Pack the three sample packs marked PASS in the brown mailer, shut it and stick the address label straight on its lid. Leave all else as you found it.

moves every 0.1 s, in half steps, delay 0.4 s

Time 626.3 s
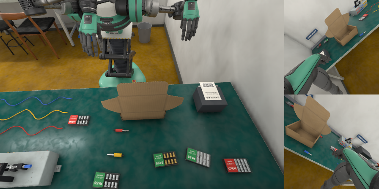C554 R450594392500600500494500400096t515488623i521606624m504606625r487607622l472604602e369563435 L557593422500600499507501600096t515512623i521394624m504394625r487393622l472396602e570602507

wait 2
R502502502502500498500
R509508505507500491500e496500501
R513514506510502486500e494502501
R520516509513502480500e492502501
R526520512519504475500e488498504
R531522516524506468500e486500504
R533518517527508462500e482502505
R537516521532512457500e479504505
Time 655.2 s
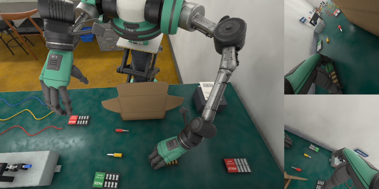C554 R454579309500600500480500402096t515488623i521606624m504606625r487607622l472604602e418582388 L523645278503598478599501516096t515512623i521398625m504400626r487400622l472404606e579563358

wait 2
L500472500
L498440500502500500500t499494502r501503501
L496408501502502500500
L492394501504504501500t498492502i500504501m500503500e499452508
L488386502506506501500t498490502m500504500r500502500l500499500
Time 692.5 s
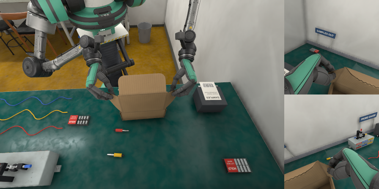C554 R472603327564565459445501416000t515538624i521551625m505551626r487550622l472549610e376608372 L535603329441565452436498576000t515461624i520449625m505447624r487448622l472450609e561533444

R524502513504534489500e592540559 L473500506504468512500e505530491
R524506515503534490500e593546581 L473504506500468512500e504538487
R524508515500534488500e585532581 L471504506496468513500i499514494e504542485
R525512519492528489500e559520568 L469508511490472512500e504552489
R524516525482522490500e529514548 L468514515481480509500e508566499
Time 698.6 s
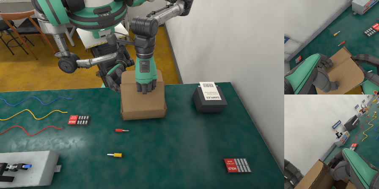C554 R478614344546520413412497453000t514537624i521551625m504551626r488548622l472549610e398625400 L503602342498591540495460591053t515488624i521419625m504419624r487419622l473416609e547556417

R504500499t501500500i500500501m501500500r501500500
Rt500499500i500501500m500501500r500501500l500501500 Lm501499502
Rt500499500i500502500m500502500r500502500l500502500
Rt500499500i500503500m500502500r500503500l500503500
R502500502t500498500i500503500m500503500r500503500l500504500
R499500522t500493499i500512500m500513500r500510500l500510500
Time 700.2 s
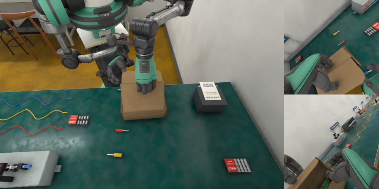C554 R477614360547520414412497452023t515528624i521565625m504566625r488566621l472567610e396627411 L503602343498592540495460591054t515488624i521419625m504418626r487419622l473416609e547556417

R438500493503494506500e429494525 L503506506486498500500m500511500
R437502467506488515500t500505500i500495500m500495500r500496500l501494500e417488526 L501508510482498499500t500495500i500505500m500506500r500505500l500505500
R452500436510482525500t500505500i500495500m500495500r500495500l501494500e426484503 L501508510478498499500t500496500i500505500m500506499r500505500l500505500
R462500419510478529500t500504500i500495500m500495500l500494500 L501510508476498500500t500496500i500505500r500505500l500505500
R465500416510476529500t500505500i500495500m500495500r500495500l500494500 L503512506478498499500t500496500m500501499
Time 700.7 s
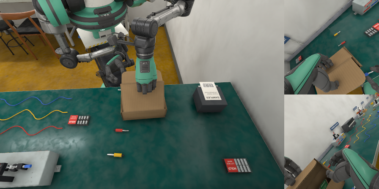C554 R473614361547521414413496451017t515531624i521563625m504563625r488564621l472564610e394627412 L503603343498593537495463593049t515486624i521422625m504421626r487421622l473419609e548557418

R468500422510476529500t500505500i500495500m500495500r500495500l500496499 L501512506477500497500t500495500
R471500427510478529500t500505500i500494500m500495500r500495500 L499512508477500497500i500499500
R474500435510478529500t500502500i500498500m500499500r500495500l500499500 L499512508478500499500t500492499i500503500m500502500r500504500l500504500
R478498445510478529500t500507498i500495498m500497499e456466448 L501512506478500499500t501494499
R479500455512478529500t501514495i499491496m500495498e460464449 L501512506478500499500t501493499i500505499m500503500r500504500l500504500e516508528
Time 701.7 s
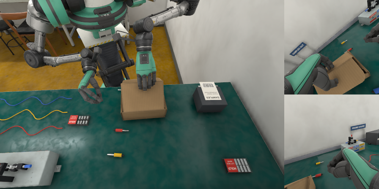C554 R455617330556561444447474419000t514541624i521549625m504549625r487551622l472553609e361613397 L503608345500600496493504600035t515480624i521431625m504428625r487433622l472431609e559562433

R488502488512478529500 L501514504475500498500
R486500488512480529500 L500516502475500498500
R484496486512480529500 L500516502478498499500
R480494485512478529500 L500516502478498499500t501496500m500499500
R476492485512478529500i500501500 L500518502475500498500t501498500i500499500
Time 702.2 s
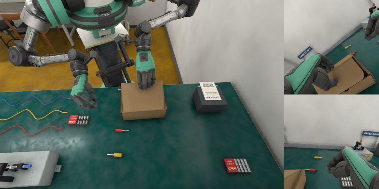C554 R452618325547580462473472408000t514540625i521549625m504550625r487551621l472553609e354604387 L503610346502597474493526596032t515478624i521432625m504430625r487434622l472432609e562567441

R472488486512478529500 L500518502475500498500t501500500
R467484483510478529500e480438471 L501520504475500498500t501501500m500499500
R463482483510478529500 L501522506476500500500i500499500
R459478482512478529500 L501526508476500500500i500497501r500494500l500494500e496530525
R457476482512478529500 L501528508478500499500t501499501i500497501r500495500
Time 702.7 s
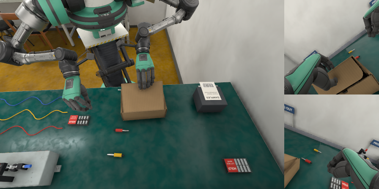C554 R446617322529593480499479402000t514540625i521549625m504550625r487551621l472553609e350593378 L503613347504589455494545589031t514477624i521432625m504429625r487434622l472432609e563574447

R457478482512480527500 L501530504482498499500r500496499
R463480483510482525500 L500528502488498500500
R472488488507486519500 L502522498494500499500i500504500m500504500
R483492492506492511500 Lr500501500
R492496497 Lt501496500
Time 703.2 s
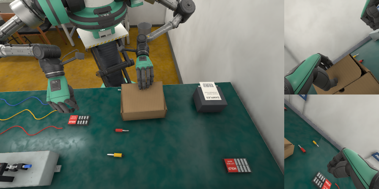C554 R434612319506600493523492403000t514540625i521549625m504550625r487551621l472553609e344577373 L503616349505577437495564577037t515478624i521425626m504426625r487427622l472427609e562581454

Lt501495500i500503499m500502500
Ri501502500 Lt501494500
Lt501494499
Rt500503498 L501502496t501493499m500502500
Lt501493499
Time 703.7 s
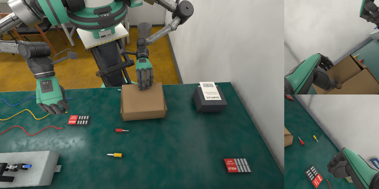C554 R428610317495600498532500405000t514540625i521549625m504550625r487551621l472553609e343570372 L503619350505575433495567574038t515481625i521428626m504428625r487428621l472426609e561585456

R500500498t501504499m500499500 Lt501492499
R500502498t501505499i500501500
R500502498 Lt501491499
Rt501504499 Lt501491498
Li500503500
Ri500502500 Lt501491498
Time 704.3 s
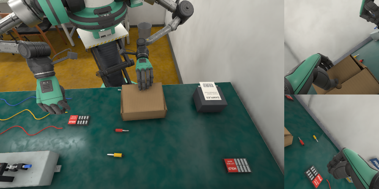C554 R428610317495600498531500405000t514540624i522549625m504550625r487551621l472553609e343570372 L503619350505575434495567574037t515480625i521428625m504429625r487428621l472426609e561585456

hold
Lt500491498i499504499
hold
Lm500502499
Rt500503499 Li500504499
hold
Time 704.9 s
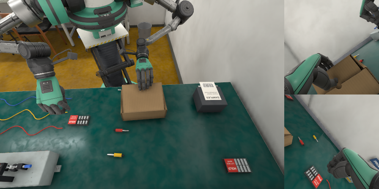C554 R428610317495600498531500405000t514540624i522549625m504550625r487551621l472553609e343570372 L503619350505575434495567574034t515478624i521428626m504428626r487428621l472426609e561585456

hold
Lt501493499m500502500
Rt501504499
hold
hold
Li501504500
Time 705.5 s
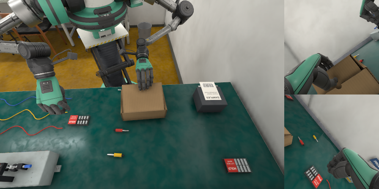C554 R428610317495600498531500405000t513540624i521549625m504550625r487551621l472553609e343570372 L503619350505575434495567574033t515477624i521429626m504429625r487428621l472426609e561585456

Lt500494500
hold
hold
hold
Li499504499
Lt500494499
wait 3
Lt500495498
Rt501503499
hold
Li500503499
hold
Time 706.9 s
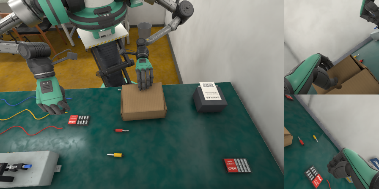C554 R428610317495600498531500405000t513540624i521549625m504550625r487551621l472553609e343570372 L503619349505575434495567574033t515477625i521429625m504429625r487428621l472426609e561585456

hold
Lm500501500
hold
Lt500495500
hold
Li500503500
hold
hold
hold
Lm501500500
hold
hold
hold
hold
Lm499501500
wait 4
L502500498506500501500t500497499i500501499m500499500r500498501l500498500
L504500501514500502500t500503500i500494500m500492501r500493501l500492500
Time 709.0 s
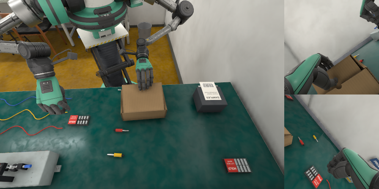C554 R428610317495600498531500405000t514540624i521549625m504550625r487551621l472553609e343570372 L503619349505575434495567574034t515478624i521429625m504428625r487428621l472426609e561585456

L505500503520500501500t500508500i500490500m500488501r500491500l501492500
L503500504522500501500t500509500i500490500m500491500l500494500
L499498506522500501500i500495500m500497499l500497500
L499498506522500501500i500499500l500498500
L499502506524500500500m500501500
L499506508525500502500i500501500
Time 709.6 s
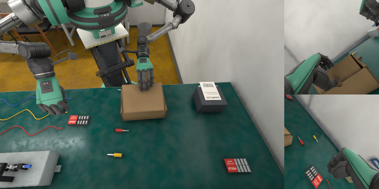C554 R428610317495600498531500405000t514540624i521549625m504550625r487551621l472553609e343570372 L503620350504581442494558581047t515483624i521421625m504419626r487420622l473419609e562582455

L499510508525500502500i500502500m500502500
L499510508522500501500e501478482
L499514506522500501500i500503500m500503499
L499520506523500503500m500504499
L501528506518500501500
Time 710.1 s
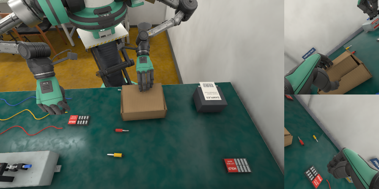C554 R428610317495600498531500405000t514540624i521549625m504550625r487551621l472553609e343570372 L503621353503592461493540592055t515487624i521417625m504416626r487418621l473416609e563577451

L501532506512500500500m501504500
L501524504m501504500
hold
hold
hold
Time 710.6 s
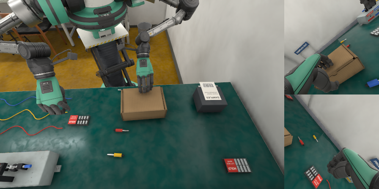C554 R428610317495600498531500405000t514540624i521549625m504550625r487551621l472553609e343570372 L503626355502597478493522597053t515487624i521419625m504418625r487418621l473416609e563574447

hold
hold
Li499500500m500502501
hold
hold
hold
Li501500500
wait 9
Lm500501500
hold
hold
hold
Li500499500
Lt500499500i500501500m500502501r500501500
L508484503500502502500t500493500i500507500m500507500r500507500l500506500
L521456505496504503500t500488500i500512500m500512500r500512500l500511500
L554452510489508506500t500489500i500511500m500512500r500511500l500511500
L588476521479514509500t500497500i500501500m500501500r500505500
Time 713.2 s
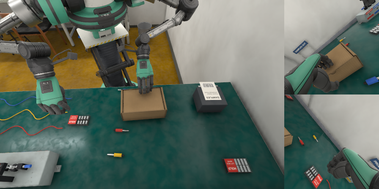C554 R428610317495600498531500405000t514540624i521549625m504550625r487551621l472553609e343570372 L503627355502598478493522597053t515487624i521419625m504419625r487418621l473416609e563574447

L611496526473516510500t500502500i500501500m500501500l500500499e519472629
L616502530471516508500t500497500i500502500m500502500r500502500l500502500e508470620
L615498528471512506500t500493499i500504500
L611496526468508505500t500499500i500501500m500501500r500501500l500501500
L588494521472504502500t500499500i500501500m500501500l500501500
